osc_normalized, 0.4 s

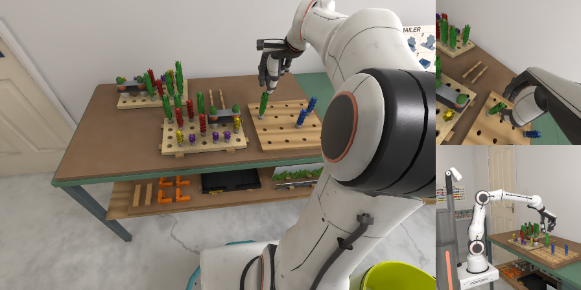R 653 -100 199, 0 0 -100, 100 1 0, 30, tips 21 41 176, 34 93 178, 9 92 178, -14 57 94, -30 55 85. Base. Camera 18 148 629, 65 -7 -76, -10 -100 0

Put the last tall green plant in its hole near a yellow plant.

[0.001, 0.000, -0.126, 0.000, 0.001, -0.007, 0.73, 0.000, 0.037, 0.000, 0.000, -0.036, 0.000, 0.000, -0.057, -0.006, 0.000, 0.000, 0.000, 0.000, 0.000, 0.000, 0.000, 0.000, 0.000]
